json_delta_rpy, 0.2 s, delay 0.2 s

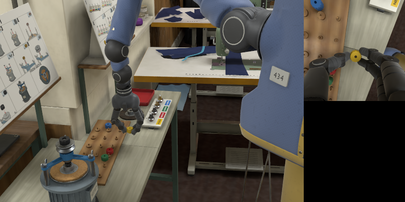R 228 -697 85, -9 -6 -99, -75 66 3, 18, tips 0 -20 176, 15 21 178, -15 19 178. Base. Camera 1063 538 936, -55 -71 -44, -78 63 -4

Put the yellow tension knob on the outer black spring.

{"arm": {"position": {"x": -43.7, "y": -20.7, "z": 6.3}, "rotation": {"roll": -0.5, "pitch": 1.4, "yaw": -3.1}, "grip": 0.02}}
